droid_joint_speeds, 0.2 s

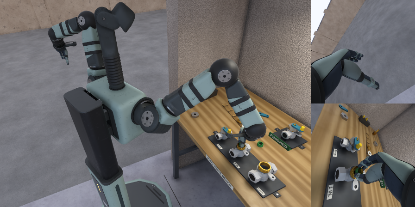R joints 143 28 -51 110 -52 -15 -66, 396 -426 90, -1 1 -100, 86 51 0, 16, tips 13 24 104, 20 52 105, 5 53 105, -9 37 47. L joints 167 10 -115 111 -43 -23 -7, 75 629 319, 0 3 -100, -31 -95 -3, 81, tips 13 10 103, 18 -89 104, 3 -89 105, -11 -90 102. Torso joints 719. Base. Camera -306 -670 810, 52 62 -58, 73 -68 -7

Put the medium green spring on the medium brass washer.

[-0.01, 0.01, 0.01, -0.03, -0.01, -0.03, -0.02, 0.78, 0.000, -0.033, 0.005, 0.002, 0.017, 0.002, -0.002, 0.022, 0.005, 0.000, 0.000, 0.000, 0.00, -0.01, 0.00, 0.00, 0.00, 0.00, 0.00, 0.00, 0.000, 0.000, 0.000, 0.000, 0.000, 0.000, 0.000, 0.000, 0.000, 0.000, 0.000, 0.000, 0.000, 0.000, 0.000, 0.00]
